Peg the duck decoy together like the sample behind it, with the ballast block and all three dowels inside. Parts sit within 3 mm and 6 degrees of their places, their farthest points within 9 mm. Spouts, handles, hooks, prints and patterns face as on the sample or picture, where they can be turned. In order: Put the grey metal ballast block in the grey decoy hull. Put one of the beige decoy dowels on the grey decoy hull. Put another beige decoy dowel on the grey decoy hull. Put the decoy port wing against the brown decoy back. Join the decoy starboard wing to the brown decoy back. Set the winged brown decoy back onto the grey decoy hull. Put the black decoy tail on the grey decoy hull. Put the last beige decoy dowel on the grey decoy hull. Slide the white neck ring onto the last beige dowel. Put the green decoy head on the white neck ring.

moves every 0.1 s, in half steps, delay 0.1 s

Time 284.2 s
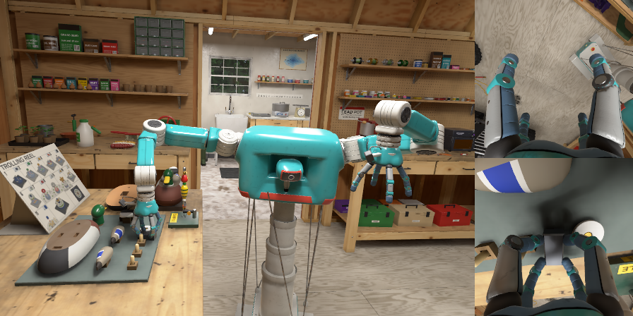C513 R420629507500600500577500564042t500472622i527500622m500527622r473500622e410548574 L599562455499600499401499515126t500573623i573500623m500427623r427500623e653532499

Ri488500496m500488496r512500496
Rt500508497i487500495m500487496r513500496
hold
hold
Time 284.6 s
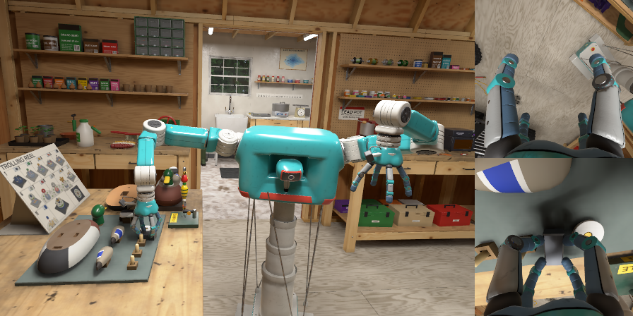C513 R420629507500600500577500564041t500472622i526500622m500527622r474500622e410548574 L599562455499600499401499515126t500573623i573500623m500427623r427500623e653532499

hold
hold
hold
hold
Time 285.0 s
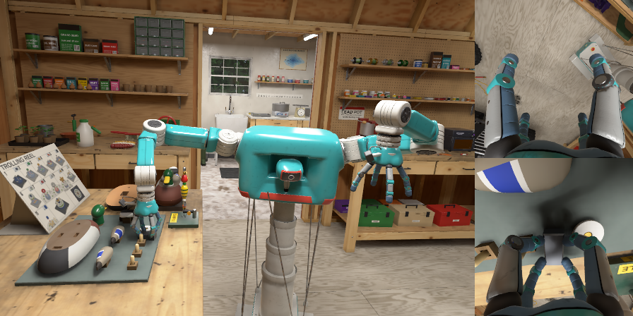C513 R420629507500600500577500564040t500473622i526500622m500527622r474500622e410548574 L599562455499600499401499515126t500573623i573500623m500427623r427500623e653532499

hold
R500498500t500503499i494500498m500493498r506500498
hold
hold
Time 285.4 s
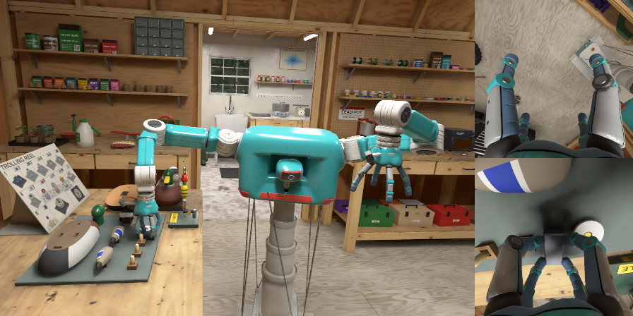C513 R420629507500600500577500564040t500473622i526500622m500527622r474500622e410548574 L599562455499600499401499515126t500573623i573500623m500427623r427500623e653532499

hold
R500498500
hold
hold
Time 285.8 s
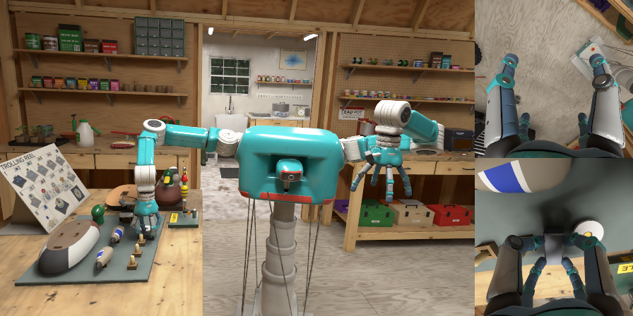C513 R420629507500600500577500564040t500473622i526500622m500527622r474500622e410548574 L599562455499600499401499515126t500573623i573500623m500427623r427500623e653532499

hold
Rt500502500i496501499m500495499r504501499
Rt500501500i499500500m500499500r501500500
Rt500499500i501500500m500501500r499500500
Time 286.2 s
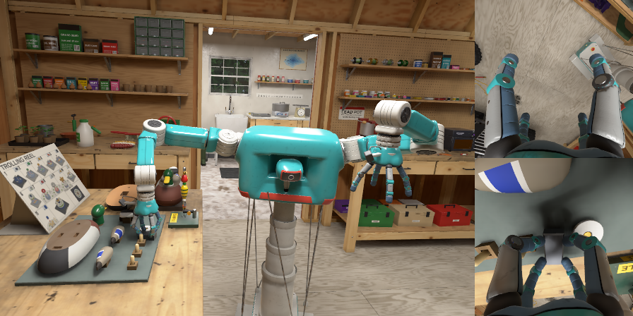C513 R420629507500600500577500564040t500473622i526500622m500527622r474500622e410548574 L599562455499600499401499515126t500573623i573500623m500427623r427500623e653532499

Rt500497500i502500500m500502500r497500500
Ri502500500m500502500
Ri502500500
hold
